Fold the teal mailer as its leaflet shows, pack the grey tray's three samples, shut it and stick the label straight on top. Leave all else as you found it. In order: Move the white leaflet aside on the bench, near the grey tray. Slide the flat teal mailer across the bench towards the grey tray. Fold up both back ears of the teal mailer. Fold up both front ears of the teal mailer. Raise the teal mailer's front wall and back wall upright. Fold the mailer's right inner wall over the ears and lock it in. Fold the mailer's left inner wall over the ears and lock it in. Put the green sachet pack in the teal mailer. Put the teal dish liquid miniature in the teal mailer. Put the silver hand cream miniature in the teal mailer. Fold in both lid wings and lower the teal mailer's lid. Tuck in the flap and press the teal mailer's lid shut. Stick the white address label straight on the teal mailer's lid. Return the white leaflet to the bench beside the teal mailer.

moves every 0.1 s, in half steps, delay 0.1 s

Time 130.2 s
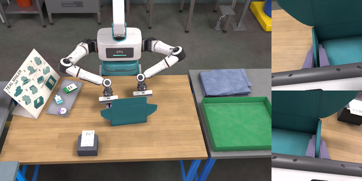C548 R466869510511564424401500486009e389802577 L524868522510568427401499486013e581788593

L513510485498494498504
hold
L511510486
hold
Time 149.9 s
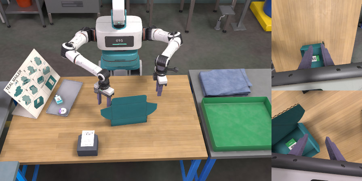C548 R449844524492599491427500568064e396767577 L543808522500600500514500401029e571755590

R400502502496564508500
R400504510496564508500e453486522
R397504516496566508500
R399508524498566510500
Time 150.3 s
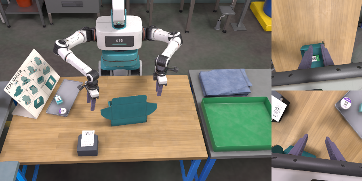C548 R427844526483598494469500595064e385765582 L543808522500600500514500401029e571755590

R399512534500566510500
R400512540502566510500
R400514548502564510500
R400516554502564508500e450502536
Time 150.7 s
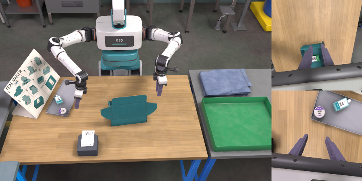C548 R404847534476597505518500598064e374766588 L543808522500600500514500401029e571755590

R401518560504566508500
R403520566506566508500
R403524570506564508500e440534550
R405526574506564508500
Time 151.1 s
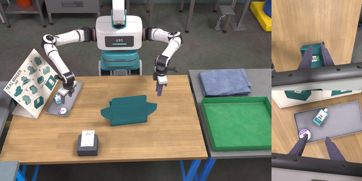C548 R383852549477595520564500577064e362770598 L543808522500600500514500401029e571755590

R405530580508566506500
R425522565506552506500
R463512532504526504500
hold
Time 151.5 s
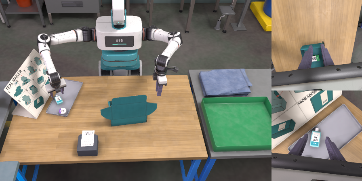C548 R367857562483593531587500549064e353775609 L543808522500600500514500401029e571755590

hold
R502500498500498500500
R502512496500498500497
R504538490
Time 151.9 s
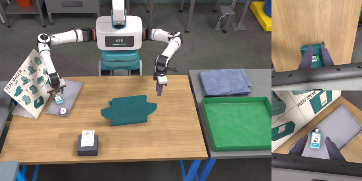C548 R367858561482593532587500549064e353775608 L543808522500600500514500401029e571755590

R506554488e507526482
R504552492
R500540498498500500497
R500526500498500500497
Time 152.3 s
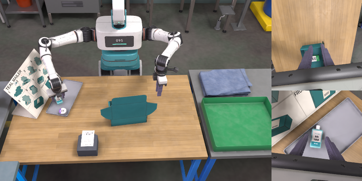C548 R368868560482593532587500549059e355780604 L543808522500600500514500401029e571755590

R500516500498500500497
R500506500500500500497
R500502500500500500497
R500500500500500500497
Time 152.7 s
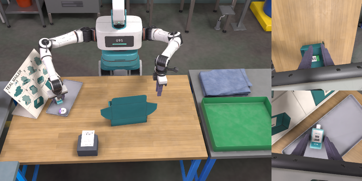C548 R368870560482593531587500549053e355780604 L543808522500600500514500401029e571755590

R500500500500500500497
R500500500500500498497
R500500500500500498497
R500500500500500500497
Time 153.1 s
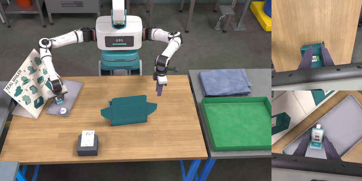C548 R368870560483593531587500549047e355780604 L543808522500600500514500401029e571755590

R500500500500500500497
R500500500500500500497
R500500500500500500497
R500500500500500500497
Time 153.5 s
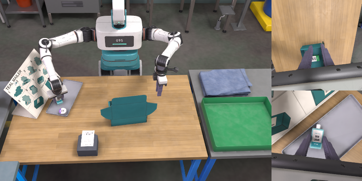C548 R368870560483593531587500549042e355780604 L543808522500600500514500401029e571755590

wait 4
R500492500
R500482500
R500468500
R508456494500496500500
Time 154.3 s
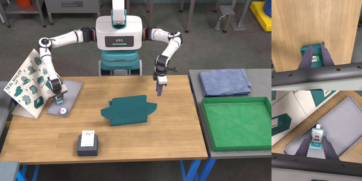C548 R368867560483593531587500549042e354779605 L543808522500600500514500401029e571755590

R546452462500472500500
R585456429500446502500
R605460418500436502500
R607462420500434500500
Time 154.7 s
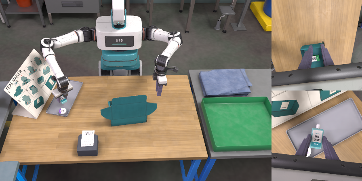C548 R384857547473593524566500575042e365775594 L543808522500600500514500401029e571755590

R607466426500434500500e583474437
R609468430500436500500e582476447
R613470439500436498500e578482457
R612474447498434498500e573486465
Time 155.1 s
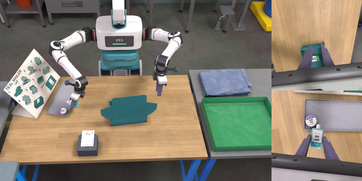C548 R408849532465593508522499598042e383770581 L543808522500600500514500401029e571755590

R610478454498434500500e569486473
R610482464498436500500
R611486477500436498500
R611490487500434498500
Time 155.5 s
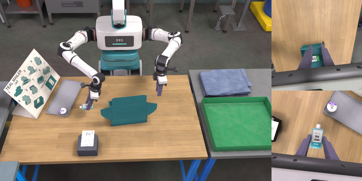C548 R433845524466593490472500596042e398768576 L543808522500600500514500401029e571755590

R612494499500434500500
R612498509498436500500
R613500515498436498500
R613500515500436498500
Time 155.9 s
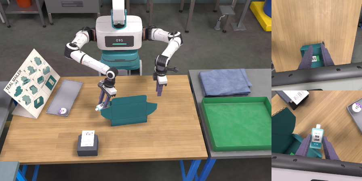C548 R458844525475593474429500570042e408767574 L543808522500600500514500401029e571755590

R617502515500434500500
R621504517500434500500
R623504519500436498500e556504498
R623506517500436498500e558508500
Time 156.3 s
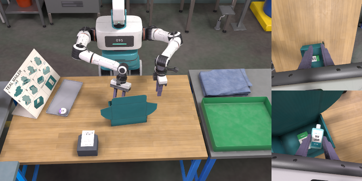C548 R485845529490593465404500527042e420768573 L543808522500600500514500401029e571755590

R625508517500434498500e562516501
R621516517500438498500
R580546511500462500500
R536576505
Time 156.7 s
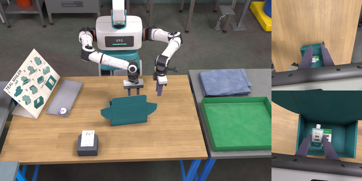C548 R509850533505594465401500486042e433773573 L543808522500600500514500401029e571755590

R510588500
R500586500
R498564500
R498538500
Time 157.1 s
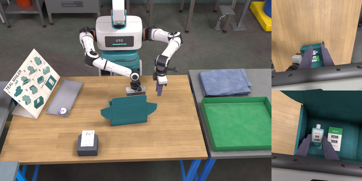C548 R510868533505593465401500486042e436783573 L543808522500600500514500401029e571755590

R498518500
R498508500
hold
hold
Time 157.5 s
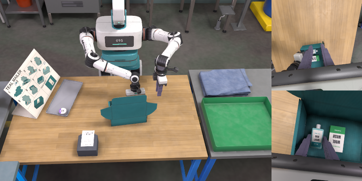C548 R510871533505593465401500486042e437784573 L543808522500600500514500401029e571755590

R500500500
hold
R500500500500500500509
hold
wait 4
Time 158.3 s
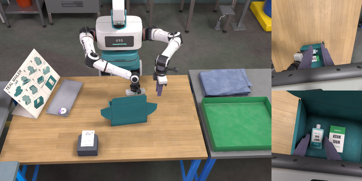C548 R510871533505593465401500486051e437784573 L543808522500600500514500401029e571755590

R500496502
R498468512
R497436522
R497402520
R490386512502500500527
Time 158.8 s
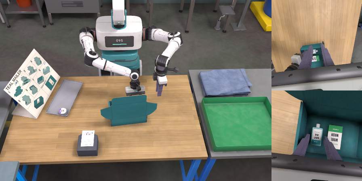C548 R509861536505593465401500486051e434776573 L543808522500600500514500401029e571755590

R448418492504500500500
R405462472508500500500
R383486465510500502500
R383492469510500502500
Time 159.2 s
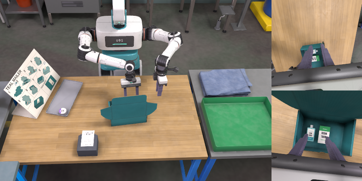C548 R495845533506595468401501486078e417770573 L543808522500600500514500401029e571755590

R385494475510500502500
R383494477510500502500
R383496479510500502500
R385498481510502502500e421500525
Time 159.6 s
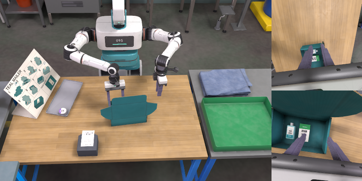C548 R469844527505597475401501485078e396771576 L543808522500600500514500401029e571755590

R385500483510502502500e431500525
R387500483510500502500
R386504487510500502500
R384508493510500502500
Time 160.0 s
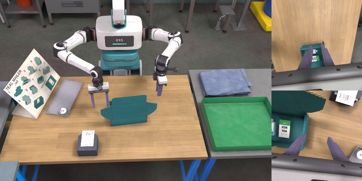C548 R444844523504598482401501485078e380772582 L543808522500600500514500401029e571755590

R384510501510500502500
R386514507510500502500
R385518513510500504500
R385522519510502504500e452508542
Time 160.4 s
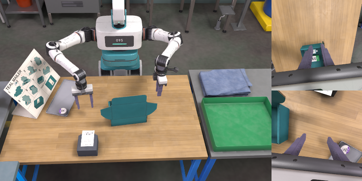C548 R418847524503599490401501485078e368776590 L543808522500600500514500401029e571755590

R383526525510502502500e452510546
R385526529508500502500e454516546
R385532533510500502500e458518546
R393530532510500502500e466516541
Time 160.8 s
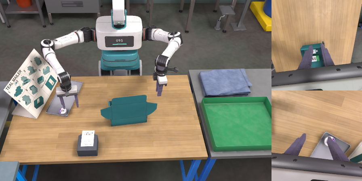C548 R392852530501600496401501486078e357779601 L543808522500600500514500401029e571755590

R433518521e481510523
Re494500510
R500500500
hold
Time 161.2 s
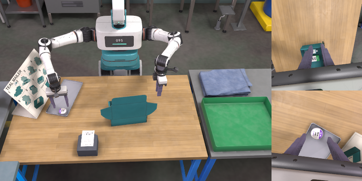C548 R380856534501600500401501486078e355780604 L543808522500600500514500401029e571755590

R500504498
R500528498
R500552500
R500556500
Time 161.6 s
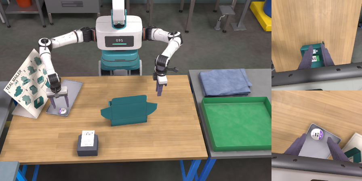C548 R380860534500600500401500486078e355782603 L543808522500600500514500401029e571755590

R500544500500500502497
R500530500
R500520500
hold
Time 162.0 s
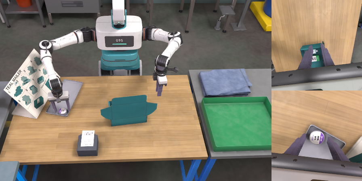C548 R380869534499600500401499486075e356784602 L543808522500600500514500401029e571755590

R500502500500500500497
hold
R500500500500500500497
hold
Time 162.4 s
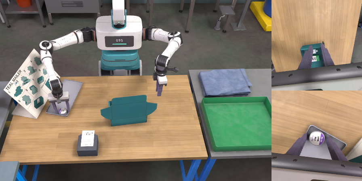C548 R380869534499600500401499486069e356785602 L543808522500600500514500401029e571755590

R500500500500500500497
hold
R500500500500500500497
hold
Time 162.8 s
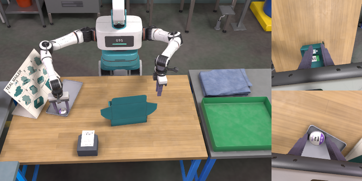C548 R380869534499600500401499486063e356785602 L543808522500600500514500401029e571755590

R500500500500500500497
hold
R500500500500500500497
hold
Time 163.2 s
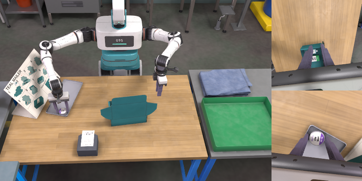C548 R380870534499600500401499486057e356785602 L543808522500600500514500401029e571755590

R500500500500500500497
hold
R500500500500500500497
hold
hold
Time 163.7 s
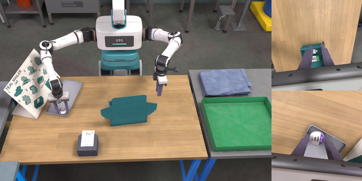C548 R380870534499600500401499486054e356785602 L543808522500600500514500401029e571755590

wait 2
R500492500
R500482500
R500466500
R508454498500504498500
R551446482500526498500
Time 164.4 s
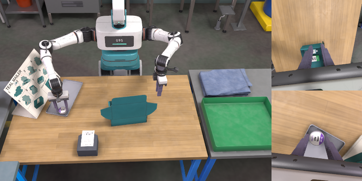C548 R380864534499600500401499486054e355783603 L543808522500600500514500401029e571755590

R597446468500548500500
R620450465500556502500e559470438
R621454469500558500500e564468441
R619460475500560500500e568472445
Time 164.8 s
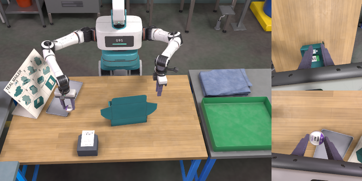C548 R401853527499600500402499521054e367777591 L543808522500600500514500401029e571755590

R621466481500560498500e570478449
R621472485500558498500e572482455
R620480491498558500500e574484461
R620488501498558500500e574488465
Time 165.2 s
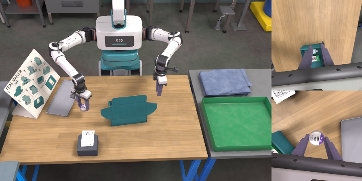C548 R428846523500600500421499561054e383772581 L543808522500600500514500401029e571755590

R620492507498558498500e575488469
R620498513500560498500e579490473
R621504515500560500500e585494477
R623510517498558500500e589498482
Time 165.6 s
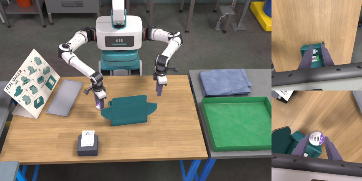C548 R455845525499600500456500590054e402770574 L543808522500600500514500401029e571755590

R615520517498554498500e587506486
R578544511500534498500
R534570505
R508584500
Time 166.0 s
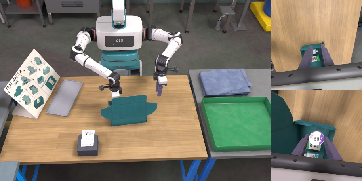C548 R476852528499600500486500599054e416775572 L543808522500600500514500401029e571755590

R500584500
R500562500
R500536500
R500518500
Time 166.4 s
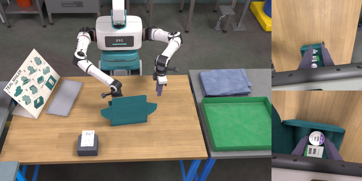C548 R476868528500600500486500599054e417782571 L543808522500600500514500401029e571755590

R500510500
hold
hold
hold
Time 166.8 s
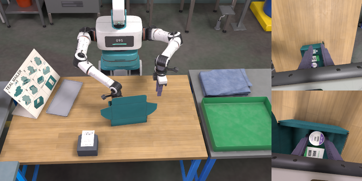C548 R476870528500600500486500599054e417783571 L543808522500600500514500401029e571755590

R500500498500500500509
hold
hold
hold
R500480502
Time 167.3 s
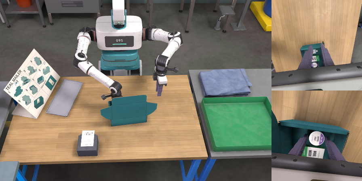C548 R476870528500600500486500599063e417783571 L543808522500600500514500401029e571755590

R500448502
R498414500
R500386500
R500374500498500500465
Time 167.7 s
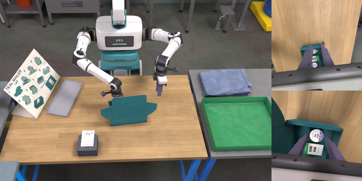C548 R476856528500600500486500599063e415774572 L543808522500600500514500401029e571755590

R498382504494500500500e491434516
R494396504494500500500e489440518 L494502494
R488404498494500500500 L483504485
R475410481494500500500 L475506479
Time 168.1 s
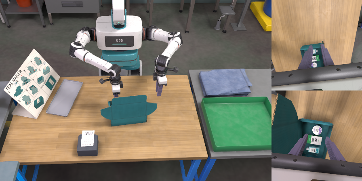C548 R475830529501600495486505599046e413761575 L542808521500600500514500401029e569755589

R454412460492500500500 L473506477502502500500
R446426444492500498500 L473506477
R455450434492500498500 L471506477
R471472427492498500500 L475506477500500500500
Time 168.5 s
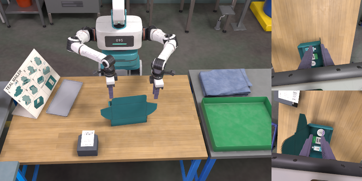C548 R466813519502599490486511598028e411756577 L536809516500600501513501401029e559757584

R491488424494498502500 L479506481
R503498422494500500500 L481504483500500500500
R504502448 L489502488
R501502480
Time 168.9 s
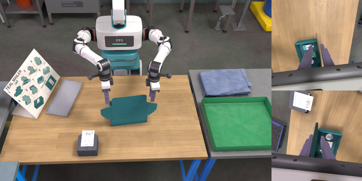C548 R464810503503599486485514598028e425761576 L531811512500600502513502401029e551760581

L500498500500500500500
hold
L500502500
hold
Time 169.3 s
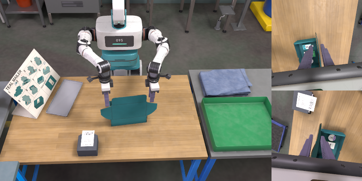C548 R463810502502599485485515598028e425761576 L531810512500600502513502401029e550760581

R502502500 L500502500
R502530500506502502500 L500528500
R502564498514502503500 L500562500502500500500
R502570498514502503500 L500570498
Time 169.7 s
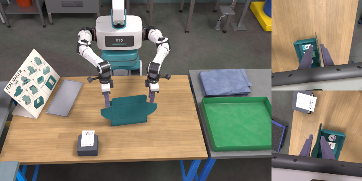C548 R464815502502599488486512598028e430765575 L531815512500600502513502401029e553762581

R500554500512500502472 L500554498500500500471
R498528502 L498528502
Re528512505
hold
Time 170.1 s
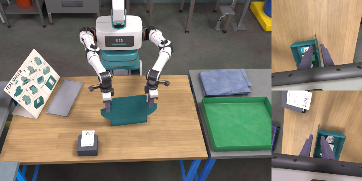C548 R464825502500600496486504599028e440772575 L531825512500600503513502401010e556765581

hold
hold
R502500496498502500500 L500500504502498500500
R504500502500524500500e472490495 L500500512500476500500e512488508
